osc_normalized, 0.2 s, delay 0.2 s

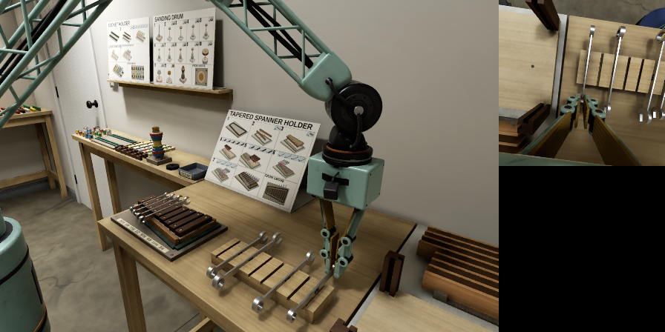R 546 -701 54, 0 -1 -100, -1 100 -1, 6. Base. Camera 12 -930 481, 70 62 -34, 66 -75 -1

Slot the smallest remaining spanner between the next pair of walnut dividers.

[-0.006, 0.273, 0.054, 0.000, 0.000, 0.000, 1.00, 0.000, 0.000, 0.000]
